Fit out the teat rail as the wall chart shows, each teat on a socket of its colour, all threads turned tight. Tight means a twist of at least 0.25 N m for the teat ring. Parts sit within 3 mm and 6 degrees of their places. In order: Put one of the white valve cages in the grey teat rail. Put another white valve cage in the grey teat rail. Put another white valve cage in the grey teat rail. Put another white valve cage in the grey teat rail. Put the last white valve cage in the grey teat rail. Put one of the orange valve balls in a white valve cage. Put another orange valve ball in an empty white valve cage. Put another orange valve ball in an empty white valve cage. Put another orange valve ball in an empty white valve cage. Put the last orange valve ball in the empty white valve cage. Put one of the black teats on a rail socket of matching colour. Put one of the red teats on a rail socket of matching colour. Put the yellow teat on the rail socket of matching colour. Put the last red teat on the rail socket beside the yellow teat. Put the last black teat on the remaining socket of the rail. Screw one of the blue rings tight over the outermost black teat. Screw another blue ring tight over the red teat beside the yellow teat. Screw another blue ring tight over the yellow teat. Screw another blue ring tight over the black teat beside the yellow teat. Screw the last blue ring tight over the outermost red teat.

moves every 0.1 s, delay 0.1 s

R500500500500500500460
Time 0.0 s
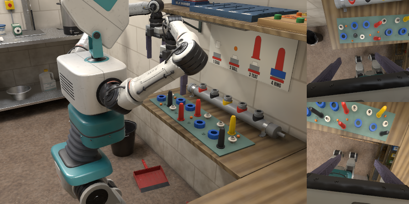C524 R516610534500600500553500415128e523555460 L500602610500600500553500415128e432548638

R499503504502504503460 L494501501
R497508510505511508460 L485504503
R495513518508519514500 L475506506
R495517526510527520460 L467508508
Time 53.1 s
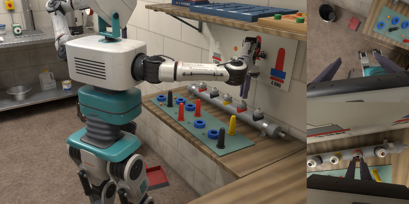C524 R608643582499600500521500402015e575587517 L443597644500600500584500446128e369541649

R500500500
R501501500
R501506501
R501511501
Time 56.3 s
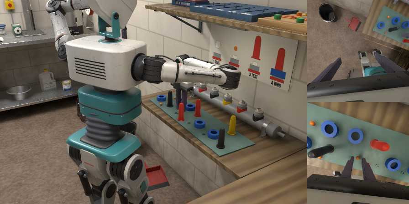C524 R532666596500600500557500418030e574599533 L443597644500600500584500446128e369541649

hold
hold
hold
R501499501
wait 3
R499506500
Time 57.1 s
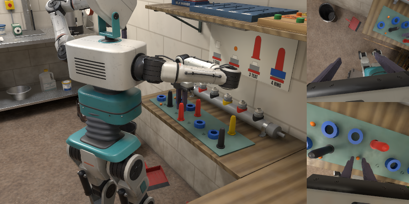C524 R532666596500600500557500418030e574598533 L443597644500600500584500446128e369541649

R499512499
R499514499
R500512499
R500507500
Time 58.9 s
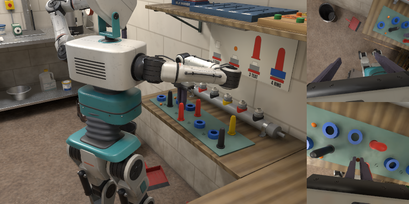C524 R534662596500600500557500418015e574596532 L443596644500600500584500446128e369541649

R535462504
R543471506
R548479507
R551487507500500499500
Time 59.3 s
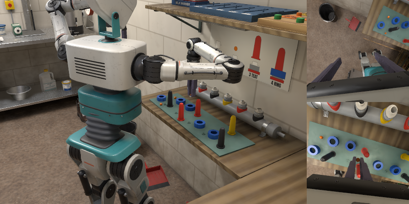C524 R548645598499600500557500418015e575590529 L443597644500600500584500446128e369541649

R553493507
R554497507
R554499508
R553500508e500496509
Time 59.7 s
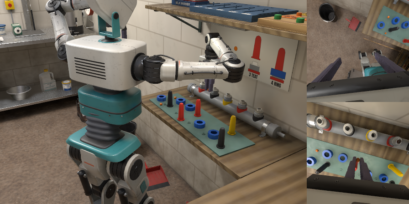C524 R571641601499600500557500418015e575588528 L443597644500600500584500446128e369541649

R550501507e500495512
R540504506
R527507504
R514505503
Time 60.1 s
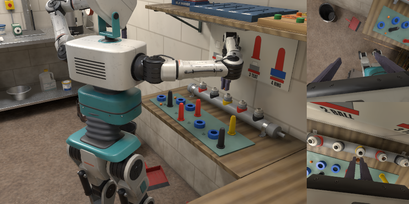C524 R592641605499600500557500418015e575587533 L443597644500600500584500446128e369541649

R504502501
hold
hold
R500507500
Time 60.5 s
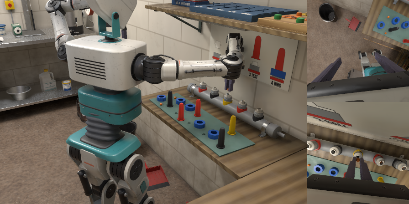C524 R595642605500600500557500418015e575587534 L443597644500600500584500446128e369541649

R500512500
R500512500
R500510500500500500515
R500506500
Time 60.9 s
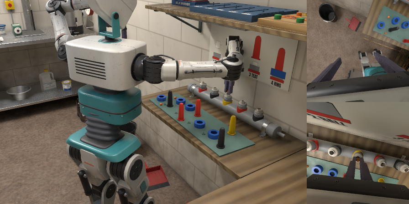C524 R595646605500600500557500418015e575589534 L443597644500600500584500446128e369541649

hold
hold
R498499500
R492493501
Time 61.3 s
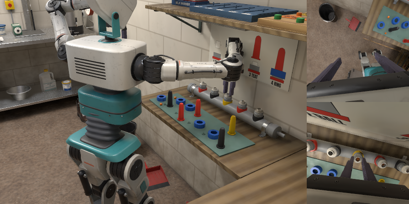C524 R595648605500600500557500418030e575589534 L443597644500600500584500446128e369541649

R484488504
R469489508500501500500
R456494511
R449497513500501500500e499500508
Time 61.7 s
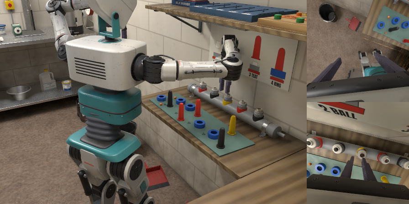C524 R588644607500600500556500417030e575589534 L443597644500600500584500446128e369541649

R448498513e499498511
R447499512500501501500e498500516
R448499512500502501500e497502520
R448497513e496498523
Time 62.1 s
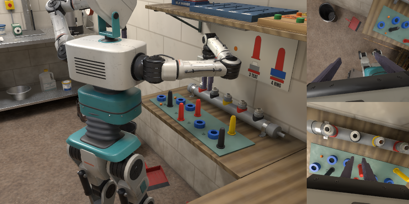C524 R565643612501600500555500417030e574589538 L443597644500600500584500446128e369541649

R448498513500501501500
R448498513500501501500
R448499512500502501500
R448498512
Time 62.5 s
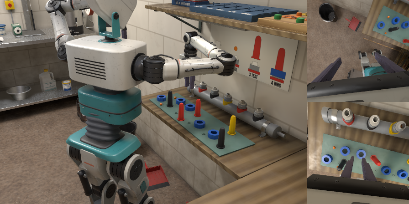C524 R542642617501600500553500415030e572589550 L443597644500600500584500446128e369541649

R448498513500501501500
R452499512500501500500
R457502511500501500500
R466514508500501501500
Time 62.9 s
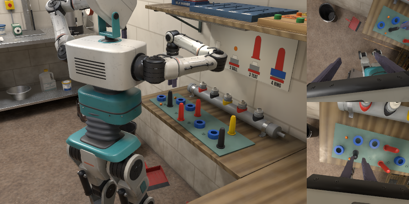C524 R519641622501600500551500414030e565589565 L443597644500600500584500446128e369541649

R476529506500501501500e491511513
R485541504
R491546503501501501500
R495540501
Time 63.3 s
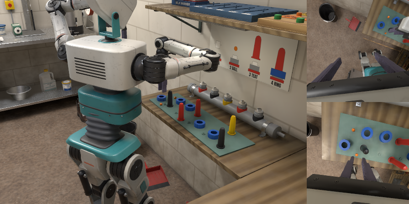C524 R508653625501600500550499414030e560593572 L443597644500600500584500446128e369541649

R499529500
R500515500
hold
hold
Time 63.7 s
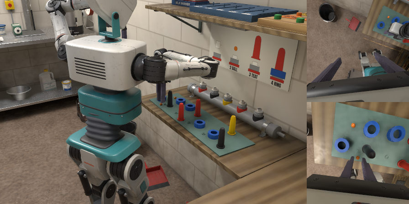C524 R506666625500600500550500413030e559601571 L443597644500600500584500446128e369541649

R500505501
R500511501
R500514500
R501512500
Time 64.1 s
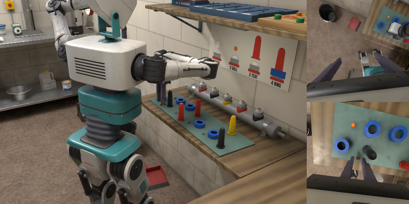C524 R506668625500600500550501413030e559602571 L443597644500600500584500446128e369541649

hold
R500502500
R500500500500500500482
hold
hold
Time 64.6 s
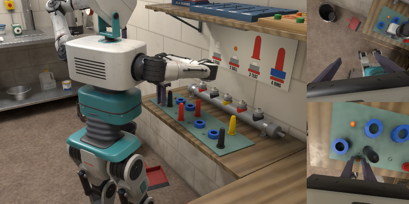C524 R507672625500600500550500413030e559604571 L443597644500600500584500446128e369541649

hold
hold
hold
R500498500
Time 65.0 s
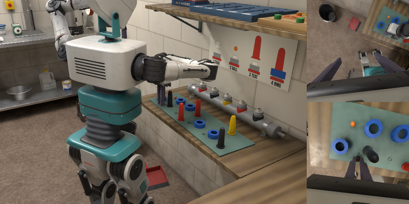C524 R507671625500600500550500413015e559603571 L443597644500600500584500446128e369541649

R500489500
R500478500
R502465499e503479502
R504455499
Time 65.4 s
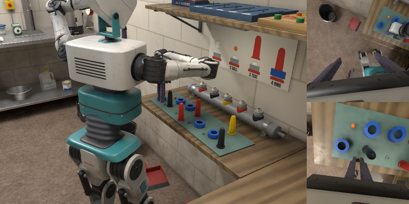C524 R507665625500600500550501413015e559601571 L443597644500600500584500446128e369541649

R507451498
R511452498
R518454497
R524458495e508468487
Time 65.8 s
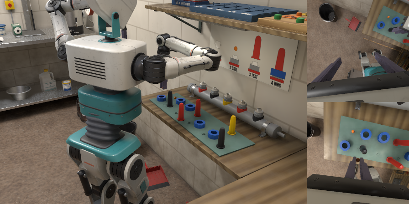C524 R511643624500600501550501413015e561590570 L443597644500600500584500446128e369541649

R532468493e511472480
R539479492e512485476
R545492491
R548502492
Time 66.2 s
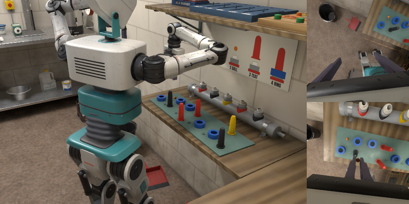C524 R526631622499600501550501413015e566581562 L443597644500600500584500446128e369541649

R549510493
R549512495
R549513498
R549513501
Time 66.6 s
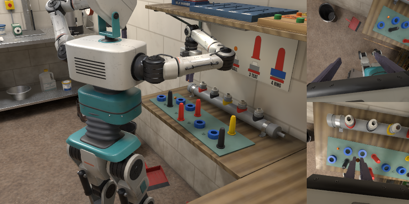C524 R548635619499600500550501413015e571583551 L443597644500600500584500446128e369541649

R549511505
R548510508e500501500
R547510512e498499508
R543509515e495498515
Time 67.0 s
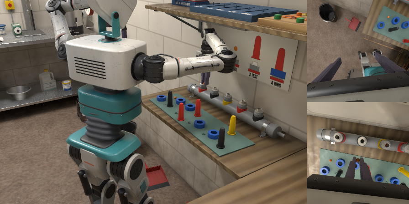C524 R569640622499600500550501413015e572585548 L443596644500600500584500446128e369541649

R534507515
R523503512
R512501507
hold
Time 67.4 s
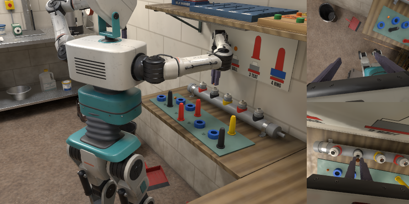C524 R582642628499600500550500413015e570585554 L443597644500600500584500446128e369541649

hold
R500500500500500499500
R500501501
R500506502
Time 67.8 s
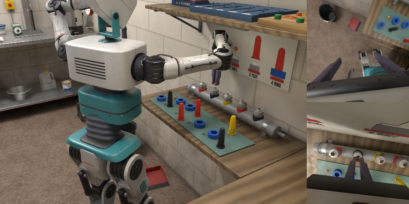C524 R583643628500600500550500413015e570585555 L443597644500600500584500446128e369541649

R500511502
R500512501
R500509500500500500515
R500505500
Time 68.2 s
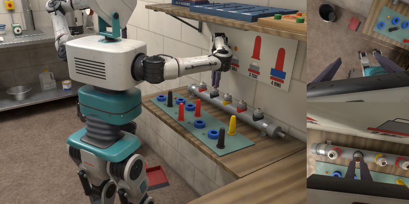C524 R583647629500600500550500413015e570587555 L443597644500600500584500446128e369541649

hold
hold
hold
hold
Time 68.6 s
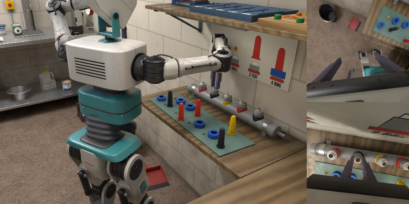C524 R583648629500600500550500413030e570587555 L443597644500600500584500446128e369541649

R499499500
R494496502
R486493505
R473497510
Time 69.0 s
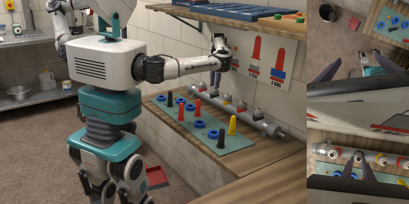C524 R582647629500600500550500413030e570587555 L443597644500600500584500446128e369541649

R463504514
R457511516
R456514516e493505515
R456516516e492504516
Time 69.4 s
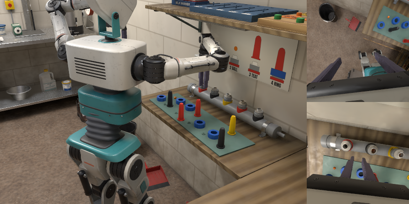C524 R567648634500600500550500413030e568589559 L443597644500600500584500446128e369541649

R456517517
R456518516
R456518516
R458519515
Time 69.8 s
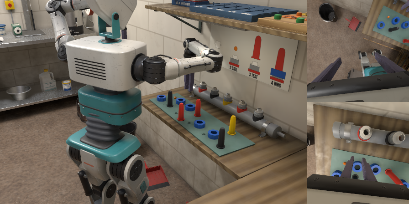C524 R545657642500600500550500413030e563591568 L443596644500600500584500446128e369542649

R461519515
R471518511
R481515507
R491508503
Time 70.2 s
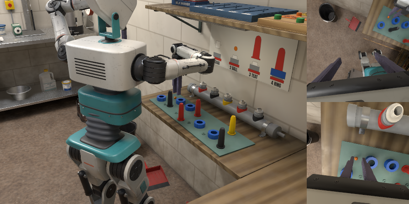C524 R531664647501600500550499413030e556596576 L443597644500600500584500446128e369542649

R497502501
hold
hold
R501506500
R501512500
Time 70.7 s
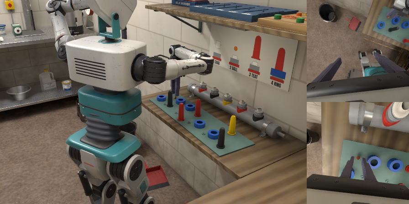C524 R528666647500600500550500413030e555598577 L443597644500600500584500446128e369542649

R501514499e499504500
R501511500e500502498
R500506500e500501499
hold
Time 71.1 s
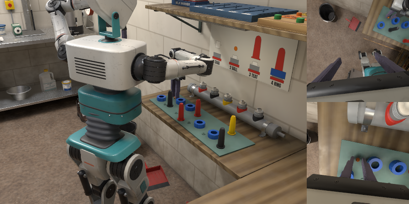C524 R529671647500600500550500413030e555599577 L443596644500600500584500446128e369541649

hold
R500500500500500500482
hold
hold
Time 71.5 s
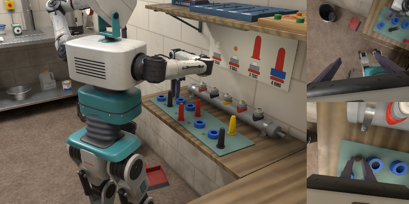C524 R528672647500600500550500413028e555599577 L443597644500600500584500446128e369541649

hold
R501499500
R506492501
R513483501
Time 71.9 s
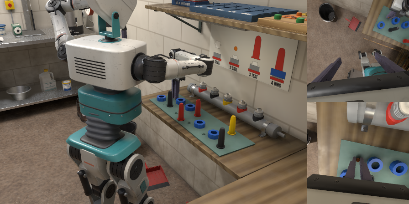C524 R529671647500600500550500413015e555599577 L443597644500600500584500446128e369541649

R523475501
R532471502
R538470503
R540471503
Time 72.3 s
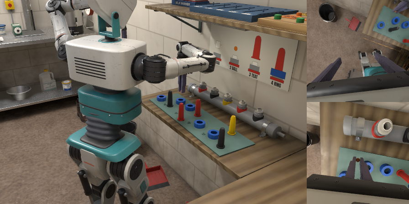C524 R540660648500600500550500413015e557595575 L443597644500600500584500446128e369541649

R541472503
R541473502
R540475503
R537478503
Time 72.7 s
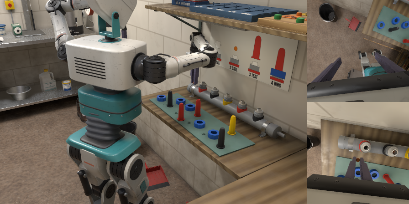C524 R558648650500600500550500413015e558588575 L443597644500600500584500446128e369541649

R528486502
R519494501
R510499501
R504500501
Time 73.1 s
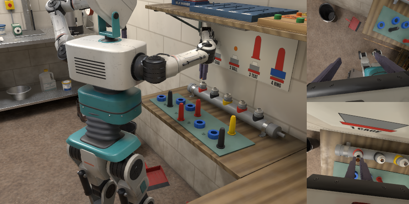C524 R569643651500600500550500413015e556584577 L443597644500600500584500446128e369541649

hold
R500500500
R500501500
R500506500
R500511501
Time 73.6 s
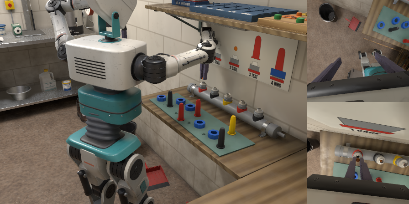C524 R570643651500600500550500413015e556584577 L443597644500600500584500446128e369541649

R500512501
R500510500500500500525e501501499 Le501500500
R500505500
hold
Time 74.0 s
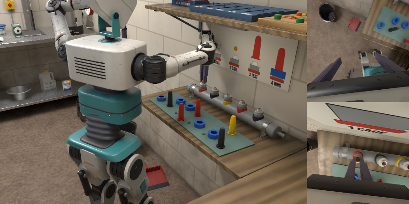C524 R570648651500600500550500413015e556586577 L443597644500600500584500446128e369541649

hold
hold
hold
R498499499
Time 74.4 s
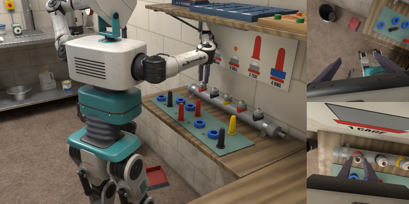C524 R570648651500600500550500413040e556586577 L443597644500600500584500446128e369541649

R491495495
R482491490
R469491483
R458494478
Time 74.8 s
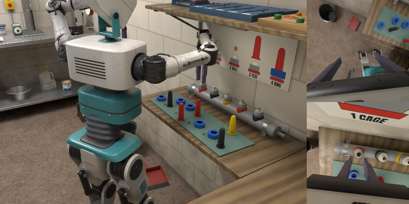C524 R564645648501600500550500413040e559585574 L443597644500600500584500446128e369541649

R453497475
R451498475e510501485
R450499475e506500489
R451500474e504502492
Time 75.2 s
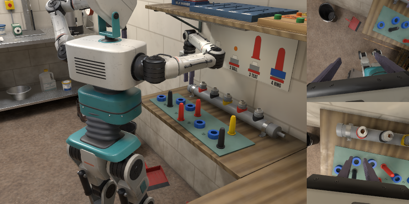C524 R544644637501600501550500413040e564586566 L443597644500600500584500446128e369541649

R451502475e501504498
R454504476e500503500
R464506481
R475507487
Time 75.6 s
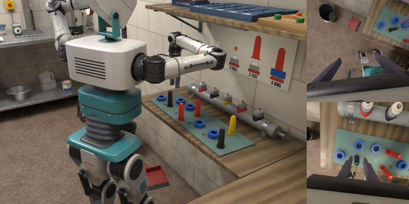C524 R524644626501600501550500413040e565587564 L443596644500600500584500446128e369541649

R487506494
hold
hold
hold
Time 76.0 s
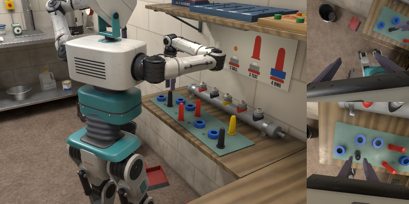C524 R519646623500600500550500413040e565589565 L443597644500600500584500446128e369541649

R500510500
R500522500
R500532500
R500536501
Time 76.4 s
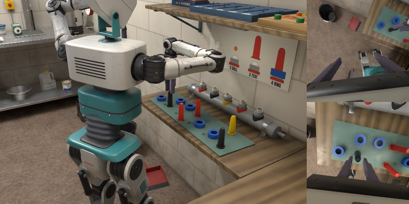C524 R519653623500600500550500413040e565591564 L443597644500600500584500446128e369541649

R500532500
R500523500
R500513500
hold
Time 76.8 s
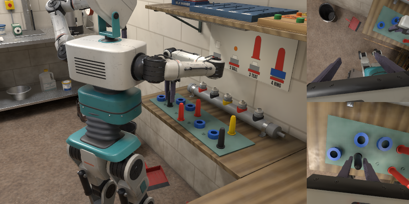C524 R519665623500600500550500413040e564598564 L443597644500600500584500446128e369541649

hold
R500499500500500500479
hold
hold
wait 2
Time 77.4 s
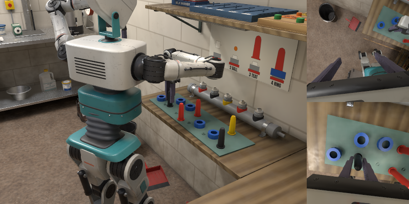C524 R519665624500600500550500413034e564598564 L443597644500600500584500446128e369541649

hold
R501499500
R504491500
R509481500
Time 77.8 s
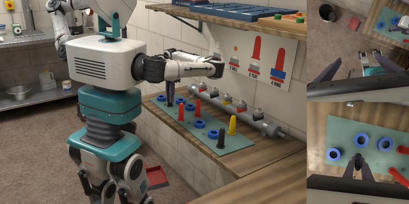C524 R519665624500600500550500413022e564598564 L443597644500600500584500446128e369541649

R520474501e507483491
R531472502
R539474502
R542477502
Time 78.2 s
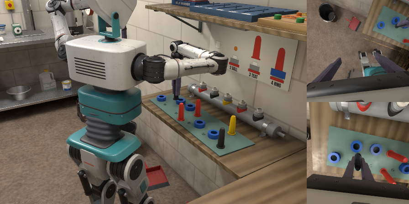C524 R530654624500600500550500413021e567592560 L443597644500600500584500446128e369541649

R544480502
R545481503
R546483502
R546484503
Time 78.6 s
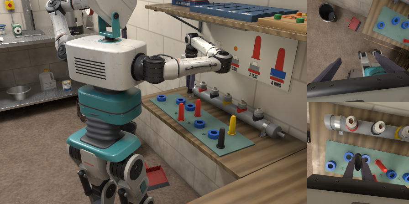C524 R547646625500600500550500413021e570588555 L443597644500600500584500446128e369541649

R546485503
R547486502
R546487502e499490502
R542489502e498490505
